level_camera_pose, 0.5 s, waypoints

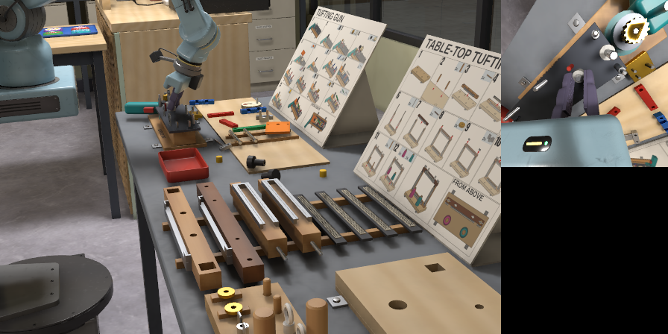R -205 401 1642, -39 91 11, 26 0 97, 16. Base. Camera 1218, -1 33 94, 100 4 0
R449600660461591511526500597016 B500500500

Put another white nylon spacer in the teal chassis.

R449600660461591511526500597026
